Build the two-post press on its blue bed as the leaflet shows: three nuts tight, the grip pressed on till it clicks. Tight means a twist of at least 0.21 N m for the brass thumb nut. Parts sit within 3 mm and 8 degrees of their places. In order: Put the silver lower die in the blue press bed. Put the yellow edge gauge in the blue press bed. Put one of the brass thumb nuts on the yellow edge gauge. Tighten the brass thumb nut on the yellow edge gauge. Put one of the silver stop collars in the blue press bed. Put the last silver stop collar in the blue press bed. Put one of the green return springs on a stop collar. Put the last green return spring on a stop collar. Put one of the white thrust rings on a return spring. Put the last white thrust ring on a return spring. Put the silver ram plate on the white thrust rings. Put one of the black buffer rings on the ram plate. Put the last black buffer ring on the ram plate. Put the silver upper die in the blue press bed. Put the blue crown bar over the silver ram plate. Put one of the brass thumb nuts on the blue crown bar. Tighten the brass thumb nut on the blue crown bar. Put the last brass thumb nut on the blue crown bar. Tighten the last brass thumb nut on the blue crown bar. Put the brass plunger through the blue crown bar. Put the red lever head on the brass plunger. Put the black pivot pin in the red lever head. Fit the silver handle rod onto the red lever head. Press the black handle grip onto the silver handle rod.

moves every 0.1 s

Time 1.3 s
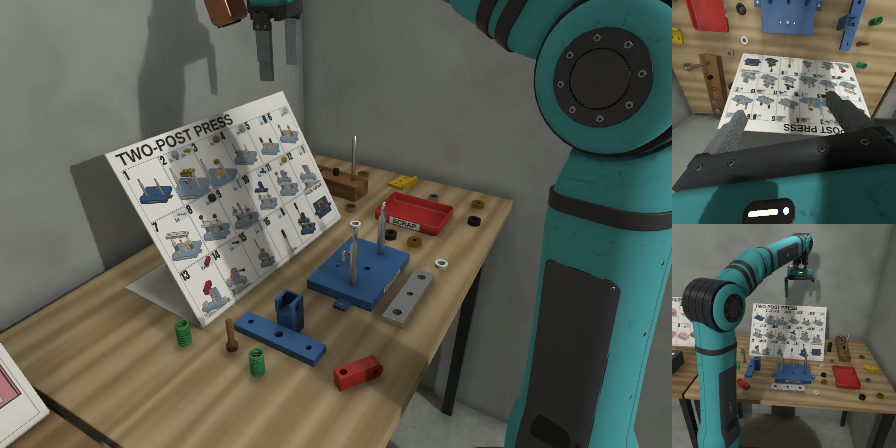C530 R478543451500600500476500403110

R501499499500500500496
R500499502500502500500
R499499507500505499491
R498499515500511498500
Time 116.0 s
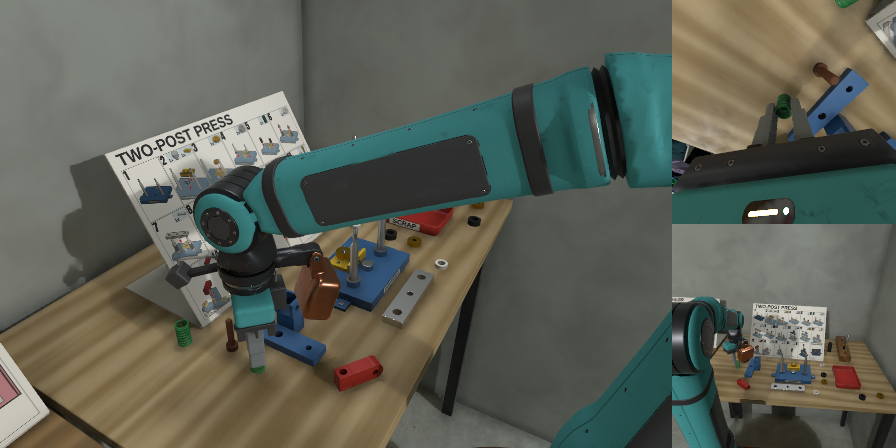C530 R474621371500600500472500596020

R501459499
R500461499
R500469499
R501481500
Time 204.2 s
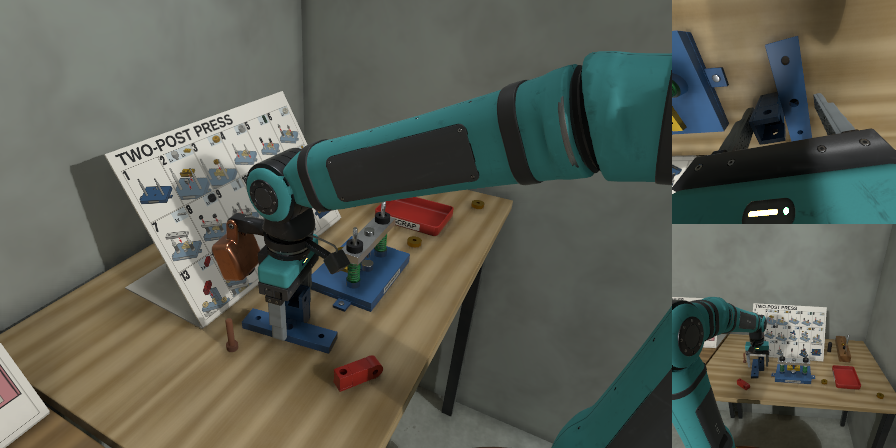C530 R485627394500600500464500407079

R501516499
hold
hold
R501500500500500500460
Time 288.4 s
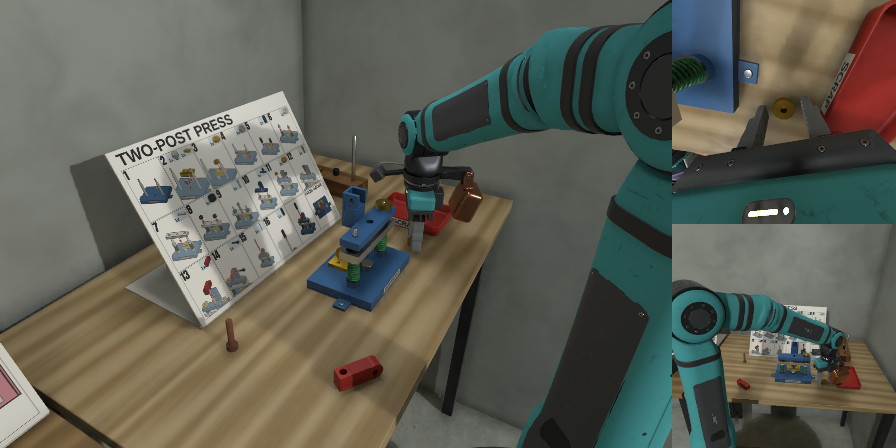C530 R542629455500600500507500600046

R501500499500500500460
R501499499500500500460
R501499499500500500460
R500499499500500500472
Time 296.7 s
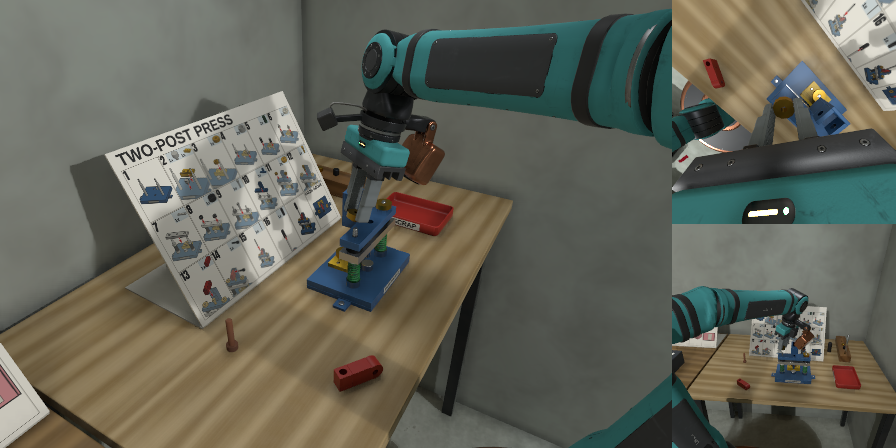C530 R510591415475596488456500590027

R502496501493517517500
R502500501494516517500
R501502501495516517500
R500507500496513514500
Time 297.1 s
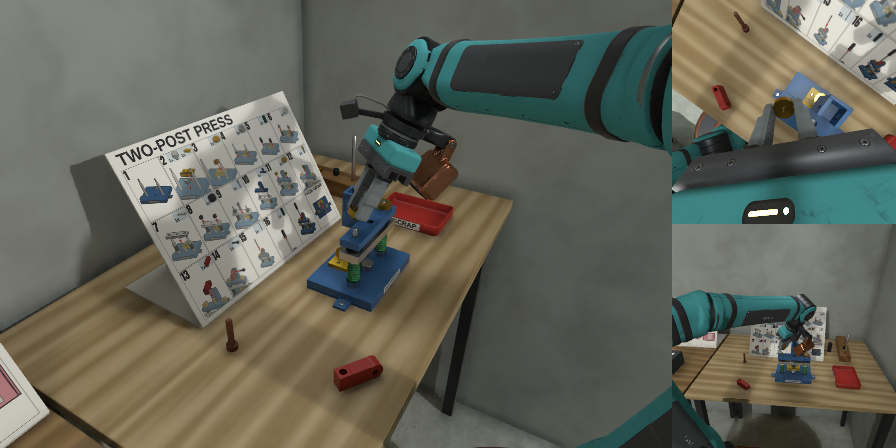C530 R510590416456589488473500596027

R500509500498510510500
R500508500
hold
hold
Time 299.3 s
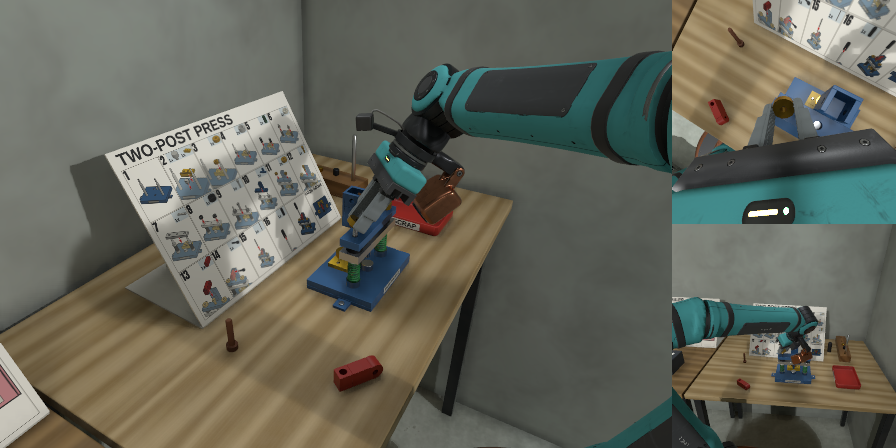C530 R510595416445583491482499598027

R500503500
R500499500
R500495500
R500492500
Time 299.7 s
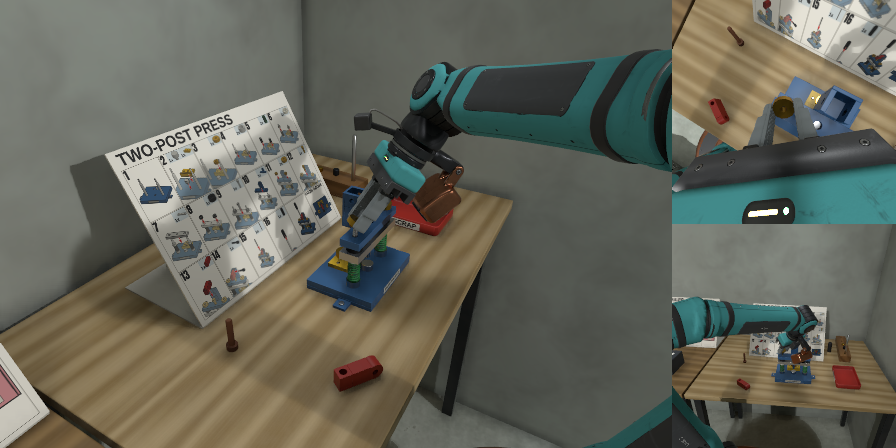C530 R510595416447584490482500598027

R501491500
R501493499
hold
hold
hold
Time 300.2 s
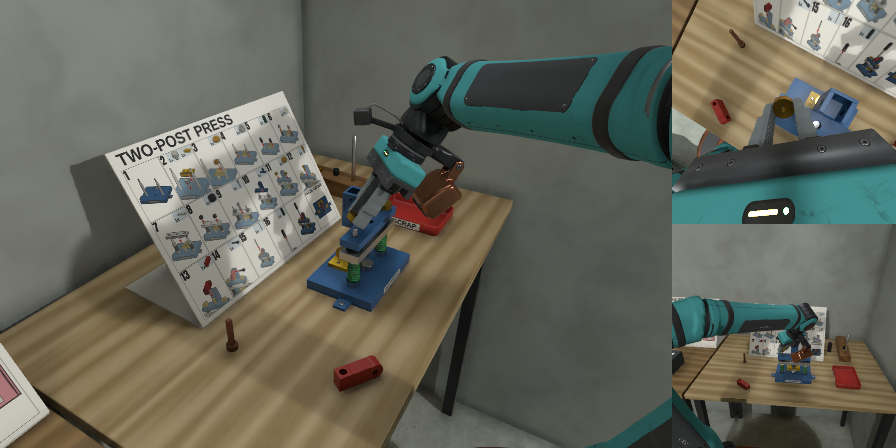C530 R510593416447584490482500598027

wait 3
R501501500
R501502500
R501504500
R501505500
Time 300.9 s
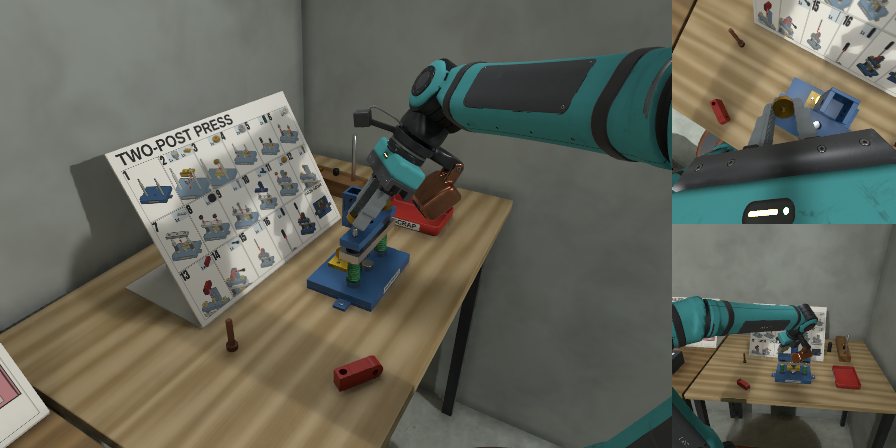C530 R510594416447584490482500598027

R501506500
R501506500
R501506500
R501508500
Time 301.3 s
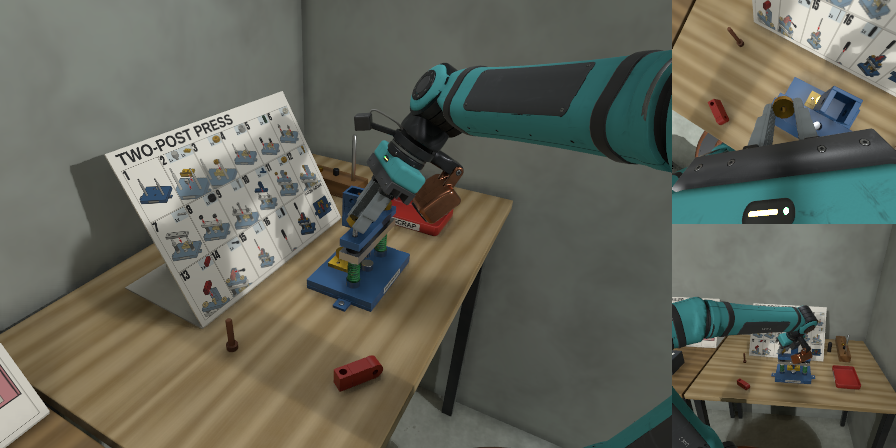C530 R510595416446584490482499598027

hold
hold
R501508500500500498500
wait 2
R501503500
R501499500
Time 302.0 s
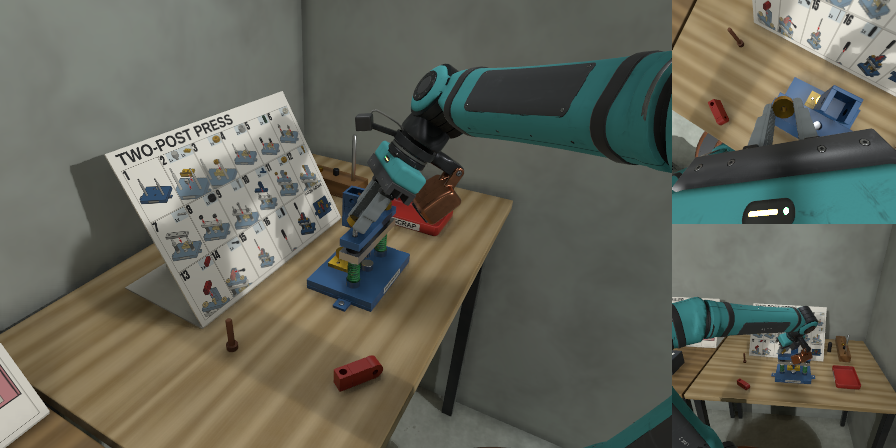C530 R510595416446583490482500598027

R501495499
R501491499
hold
hold
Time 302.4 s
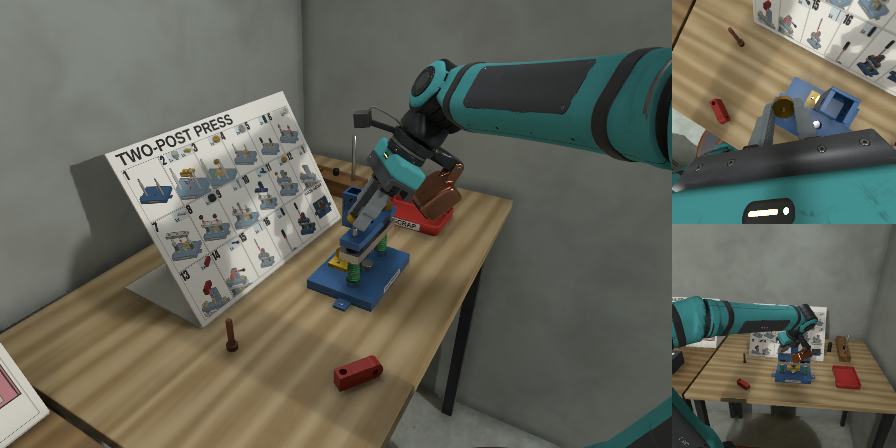C530 R510594416447584490482500598027

hold
R501498500
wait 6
R501501500
R501502500
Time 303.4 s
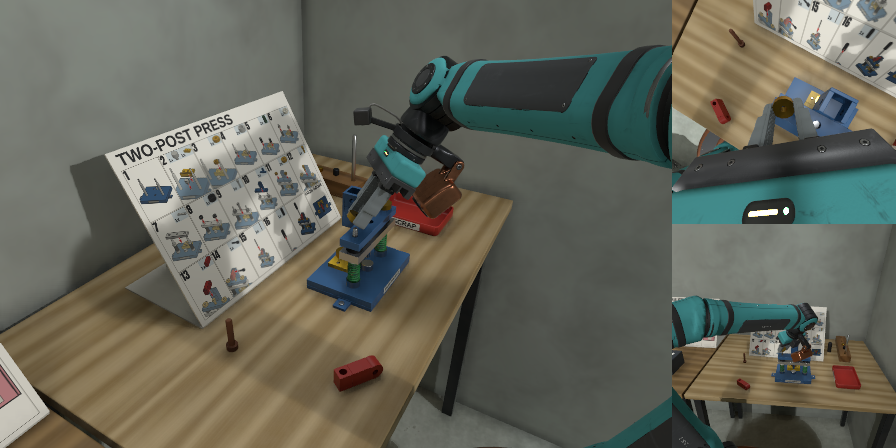C530 R510593416447584490482500598027

R501504500
R501505500
R501505500
R501506500
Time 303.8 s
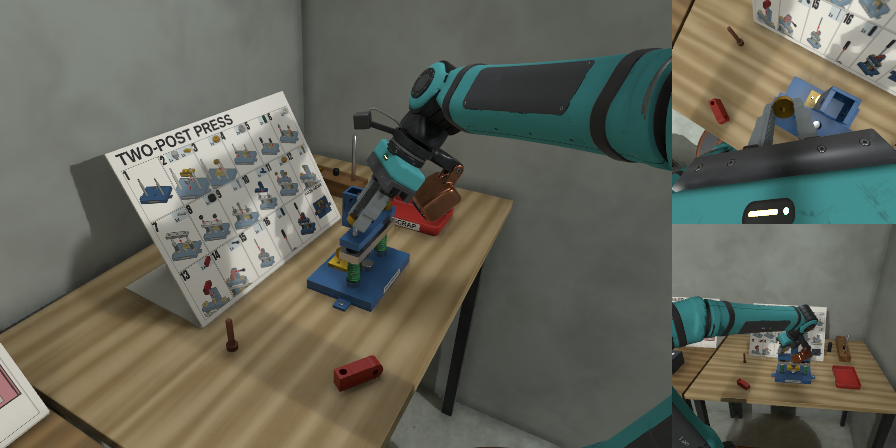C530 R510595416447584490482500598027

R501506499
R501507499
R501508499
hold
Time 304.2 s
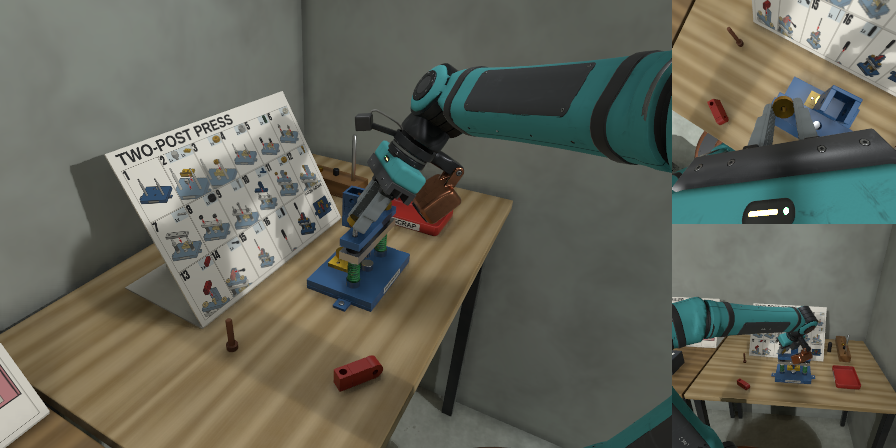C530 R510595416446584491482499598027

hold
R500503499
R500499499
R500495499
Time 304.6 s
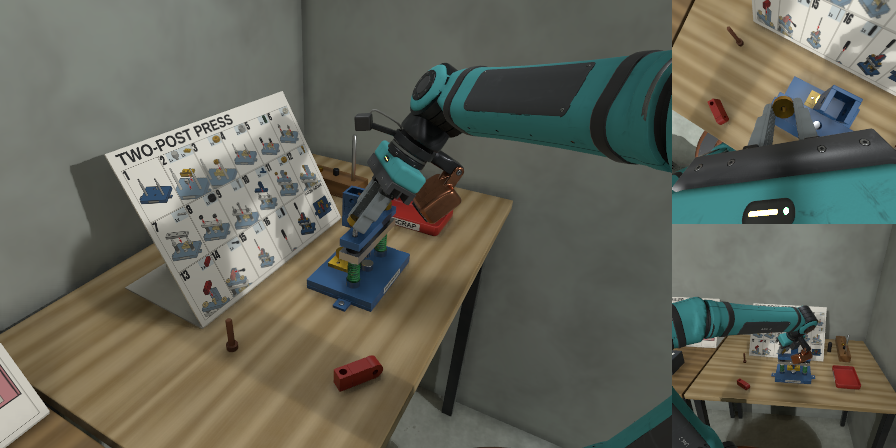C530 R510595416446584491482500598027

R500491499
hold
R501493499
hold
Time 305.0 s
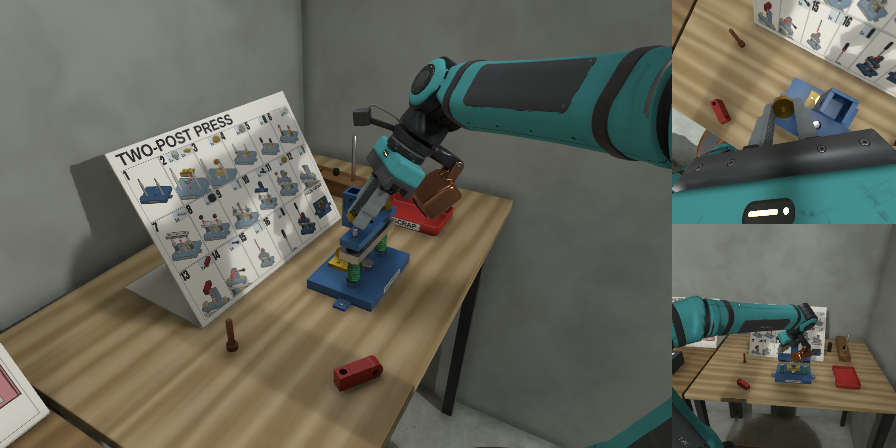C530 R510593416447584490482500598027

hold
hold
hold
hold
R501499500
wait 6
R501500499
R501502499
R501504499
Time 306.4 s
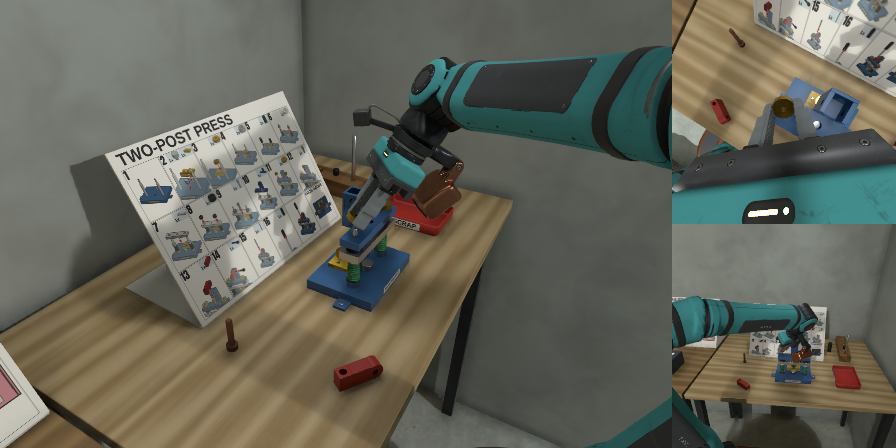C530 R510594416447584490482500598027

R501505499
R501506500
R501506500
R501506500
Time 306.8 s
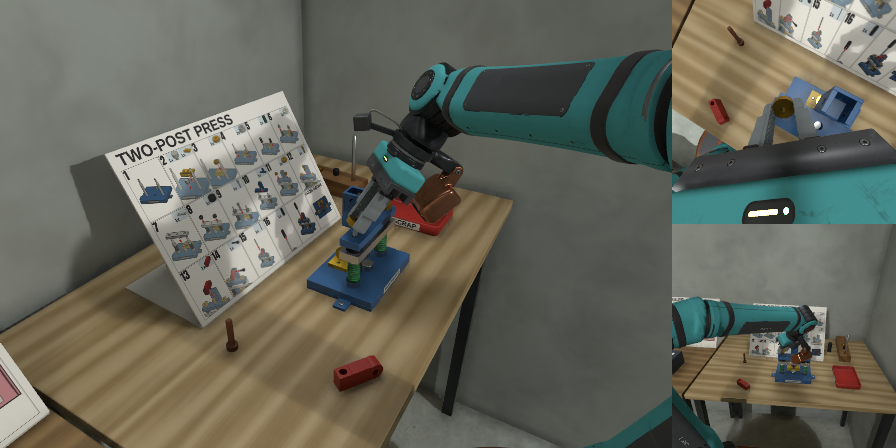C530 R510595416447584490482500598027

R501507501
R501508501
hold
hold
R501503500
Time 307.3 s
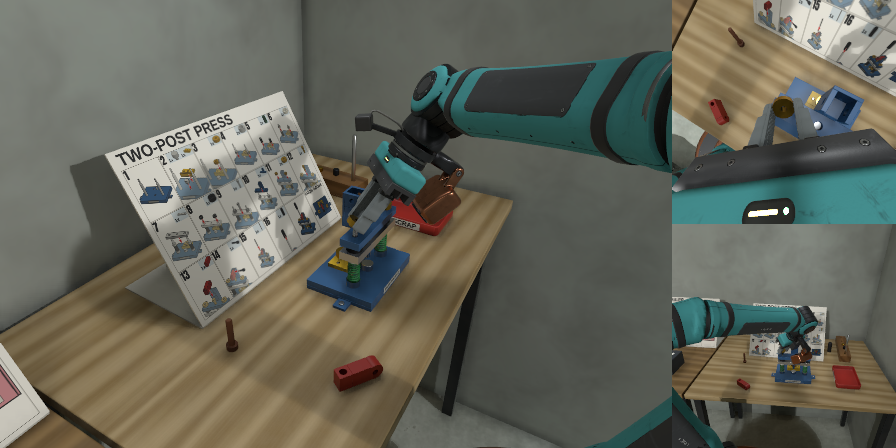C530 R510595416446583490482500598027

R501499500
R501495500
R501491500
hold
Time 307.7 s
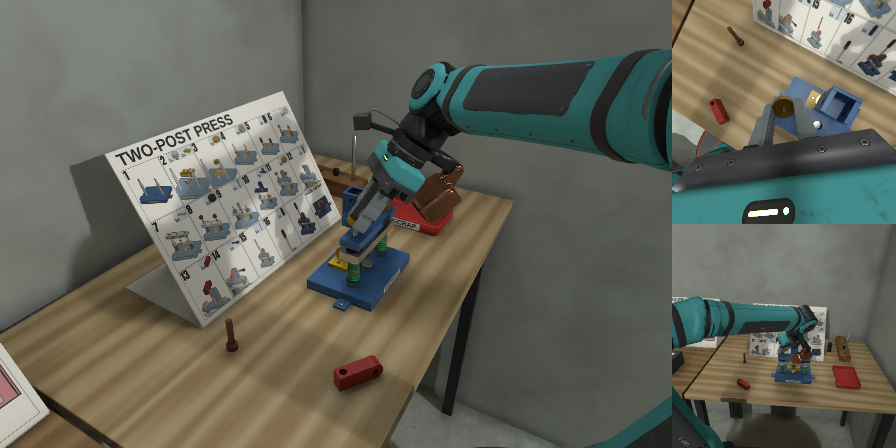C530 R510595416447584490482500598027

hold
hold
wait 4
R501500500
R500502500
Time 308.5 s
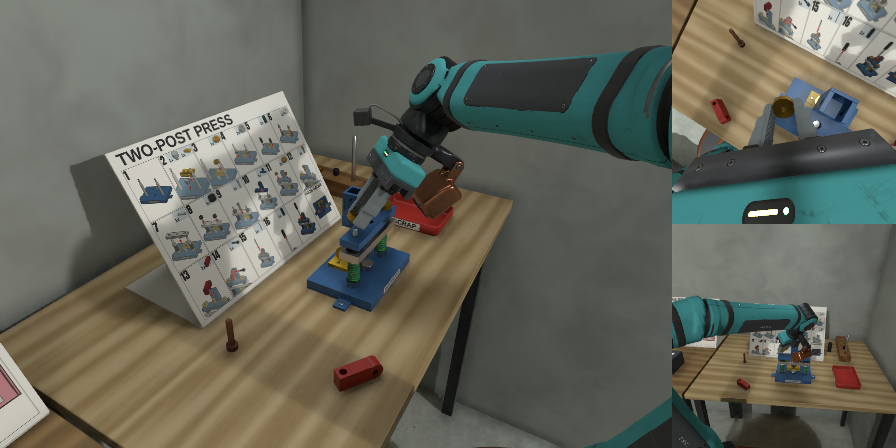C530 R510593416447584490482500598027

R500503500
R500504500
R501505500
R502506500
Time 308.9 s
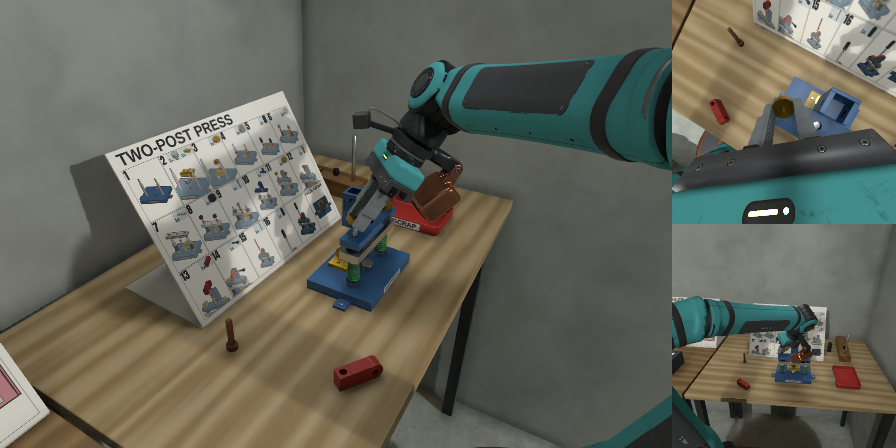C530 R509595416447584490482500598027

R502507500
R502507499
hold
hold
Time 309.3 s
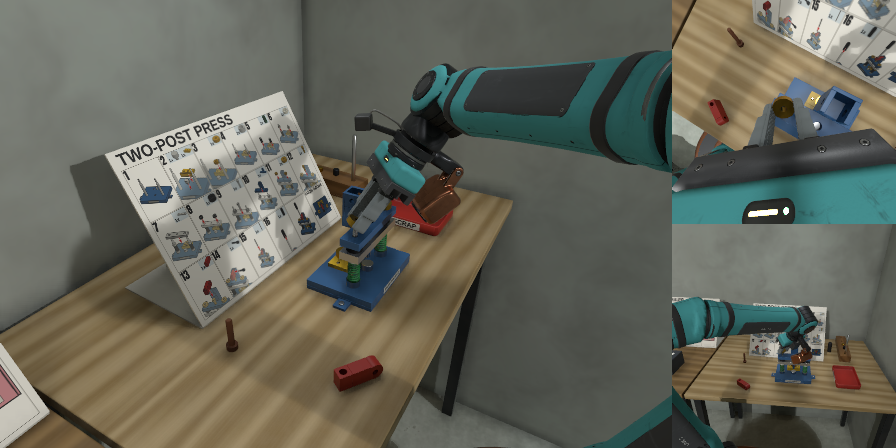C530 R510595416446583491482499598027

hold
R501503499
R501499499
R501495499
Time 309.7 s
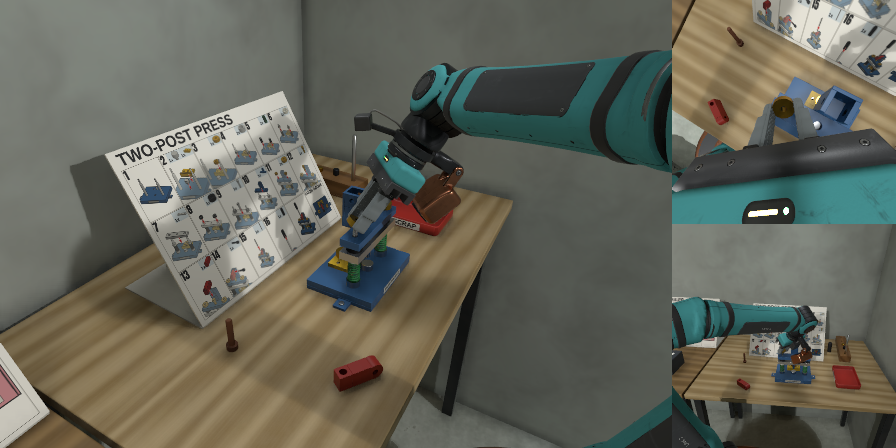C530 R510595416446584491482500598027

R501491499
hold
R501493500
hold
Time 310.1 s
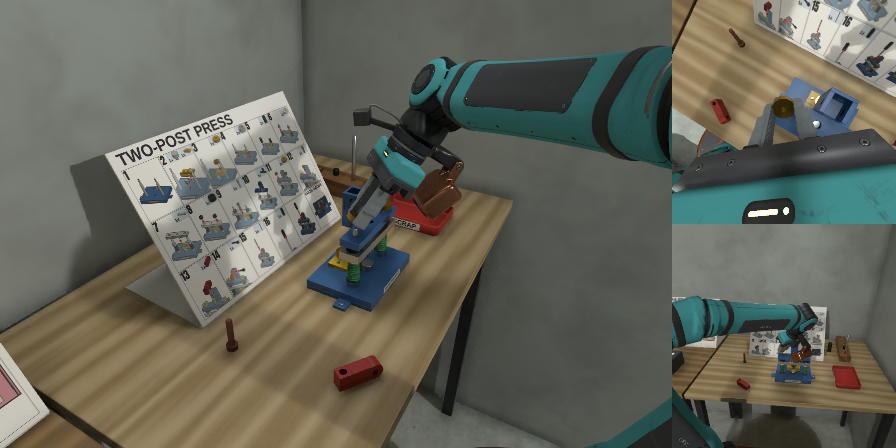C530 R510593416447584490482500598027

hold
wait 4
R501501499
R502503499
R502504499
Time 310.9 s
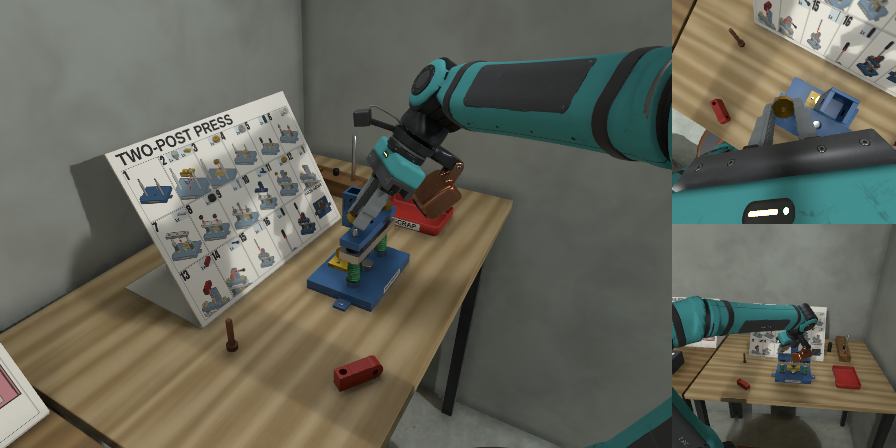C530 R510594416447584490482500598027

R502505500
R501505500
R501506500
R500506500
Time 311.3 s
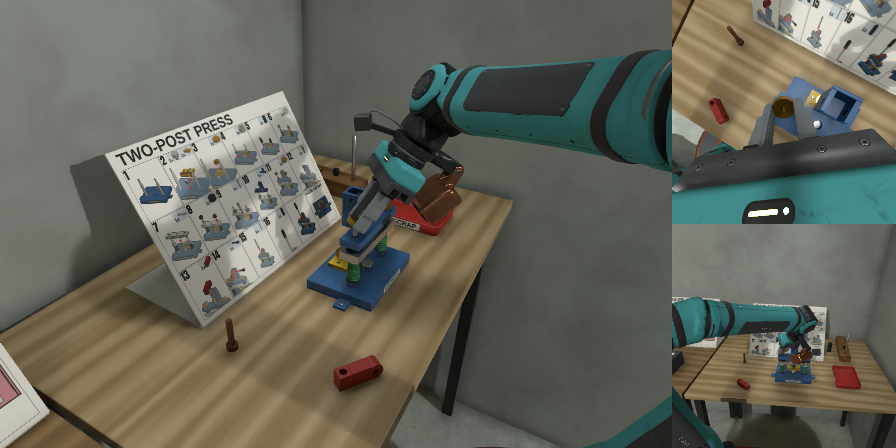C530 R510595416447584490482500598027

R500507500
R500508500
hold
hold
R500503500
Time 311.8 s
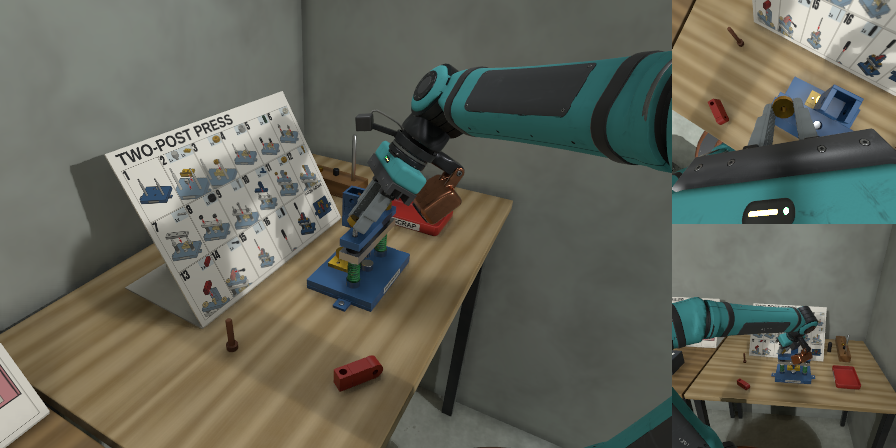C530 R510595416446583490482499598027

R500499500
R500495500
R500491499
R500491499
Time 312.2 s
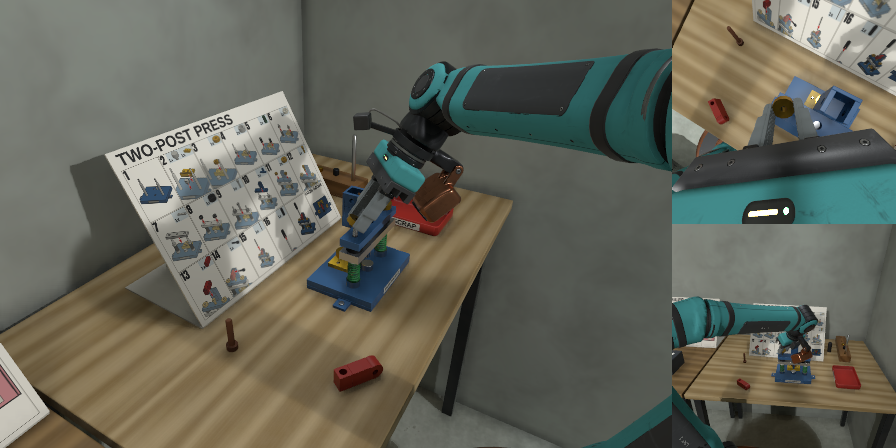C530 R510595416447584490482500598027

hold
hold
R501498500
hold
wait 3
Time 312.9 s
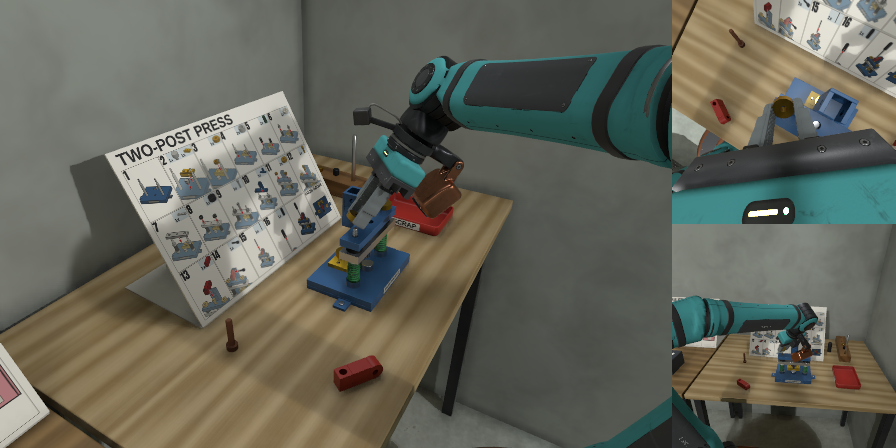C530 R510593416447584490482500598027

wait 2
R501498499500500497500
R501497500501500493500
R502495499502500488500
R502493500503500483500
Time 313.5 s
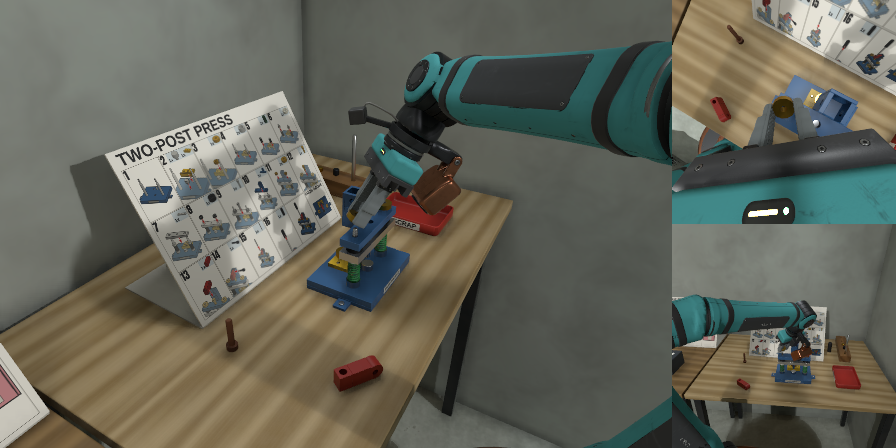C530 R510593416452587491482500598027

R502492500504500480500
R501491500505500477500
R500493500505500477500
R500494499505500476500
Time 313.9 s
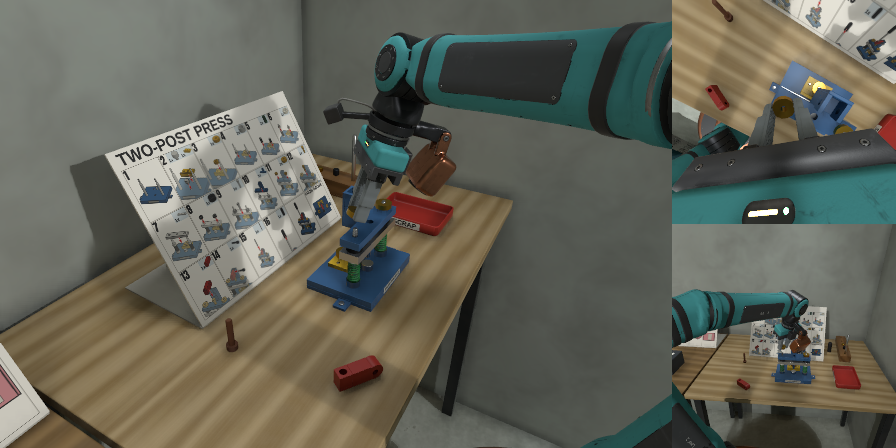C530 R510591416474596495482500598027

R500499500504500477500
R501504500504500478500
R502509500504500482500
R502511500503500487500
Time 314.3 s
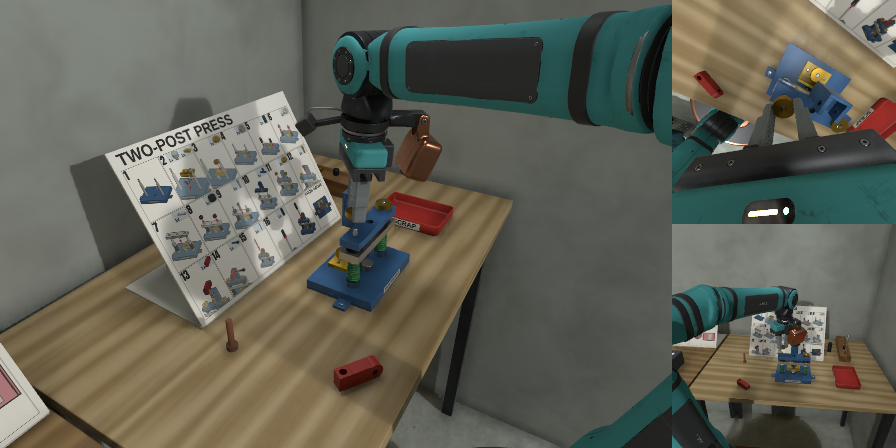C530 R510592416498600499482500598027

hold
R501504500
hold
R501500499
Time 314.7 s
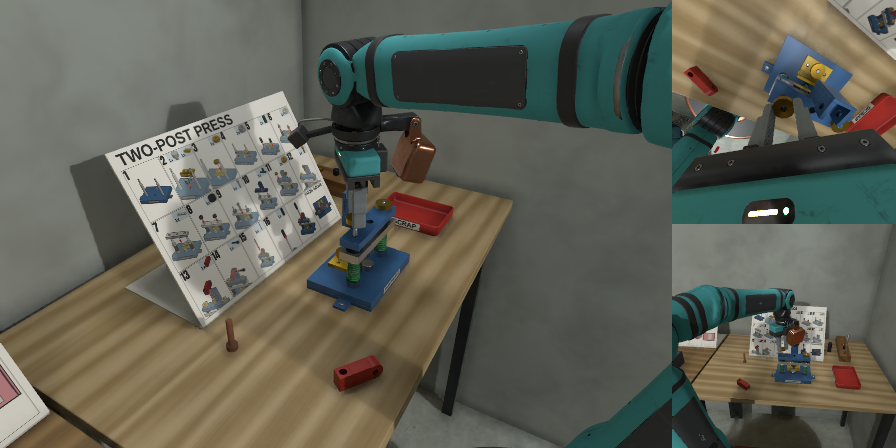C530 R510594416504600501482500598027

hold
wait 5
R500500500
R500502500
R500504500
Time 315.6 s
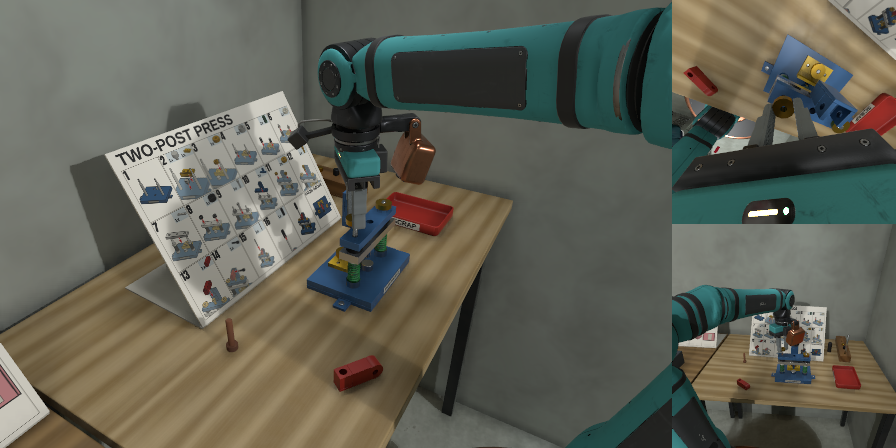C530 R510594416504600501482500598027

R501505500
R501506499
R501506499
R501506499
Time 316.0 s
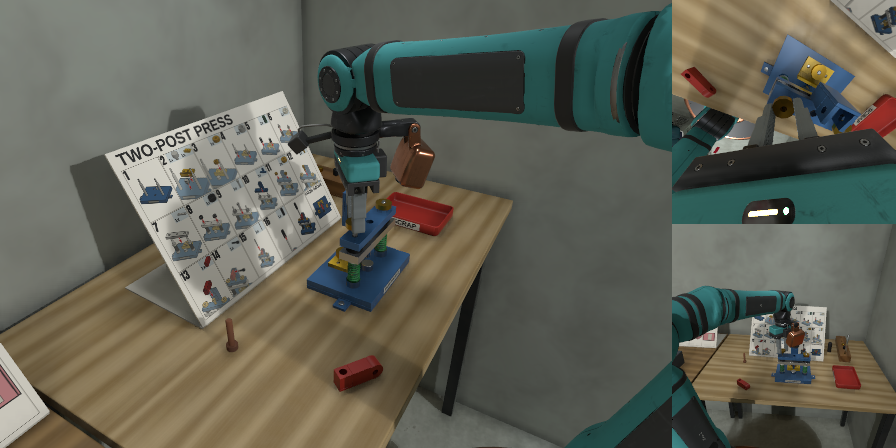C530 R510596416504600501482500598027

R500507500
R500505500
hold
hold
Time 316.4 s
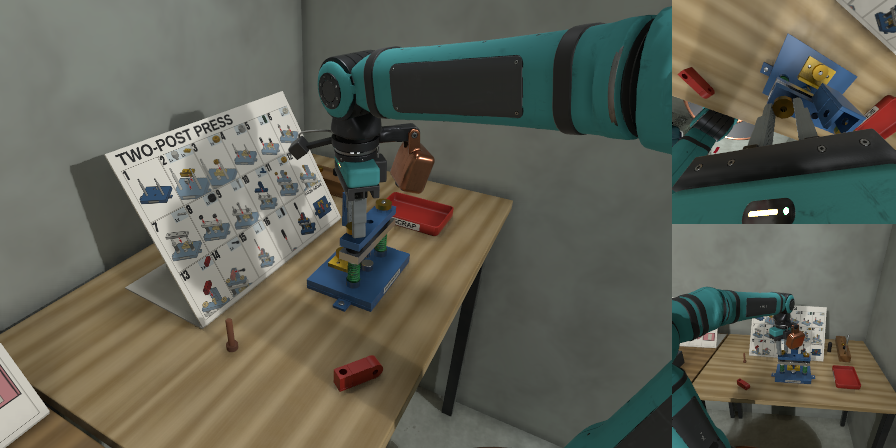C530 R510598416504600501482500598027

hold
R500499500500500500514
R500499500500500500512
hold
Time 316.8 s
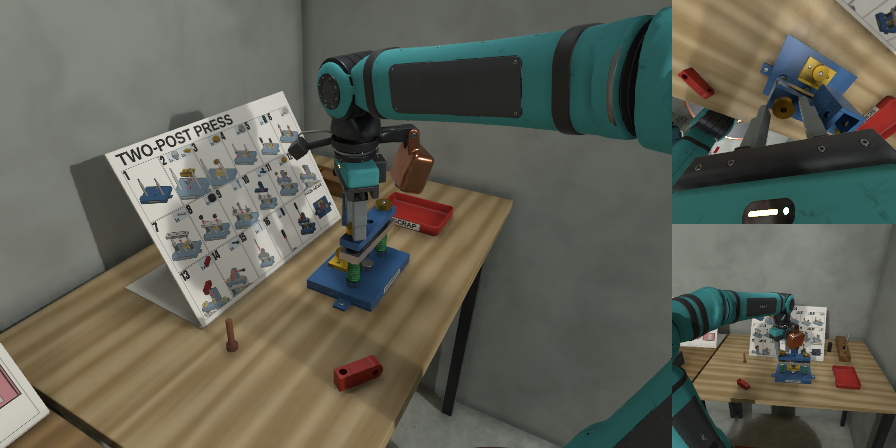C530 R510598416504600501482500598039

R501499499
hold
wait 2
R500499499500500503500
R500499499500500504500
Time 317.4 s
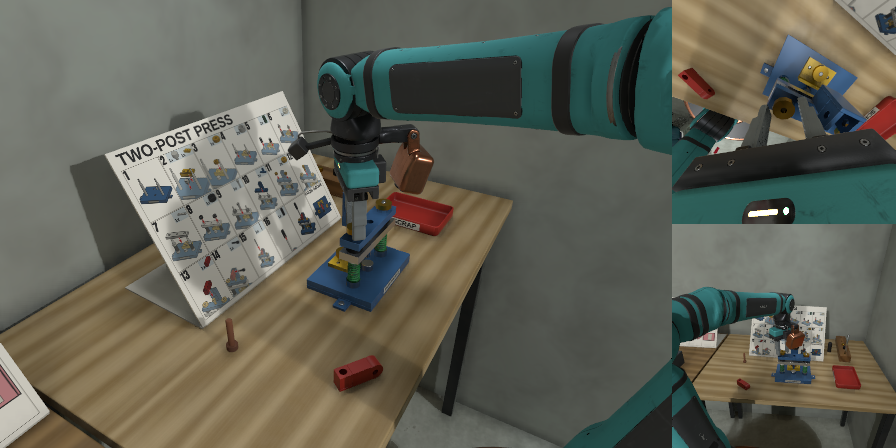C530 R510598416503600500482500598039

R500498499499500504500
hold
hold
R501499500500500501500
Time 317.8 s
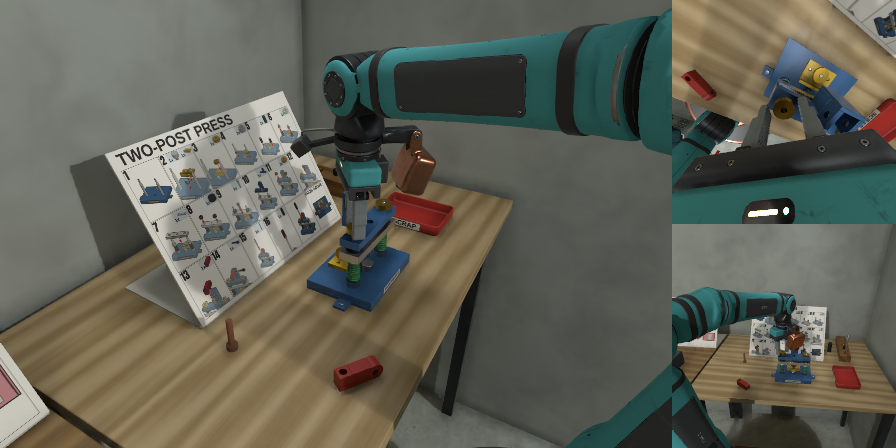C530 R510598416500600500482500598039

hold
hold
R501499499500500500480
hold
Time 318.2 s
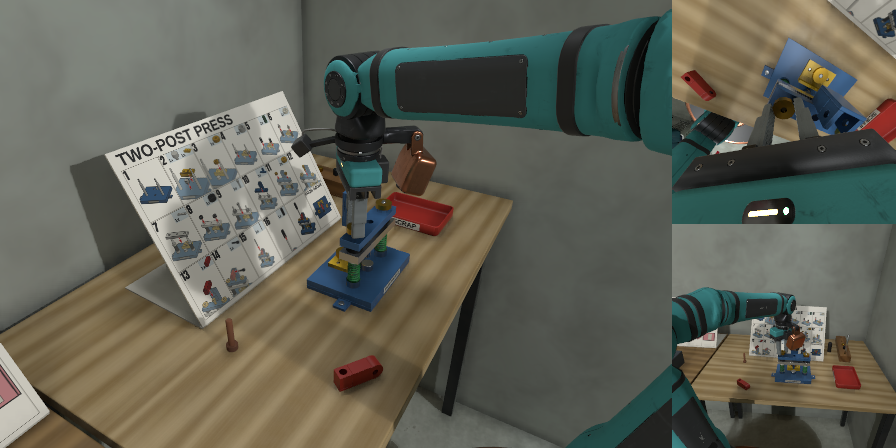C530 R510598416500600500482500598027

hold
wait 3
R501499500500507500500
R501499500500516500500
R501499500500535500500
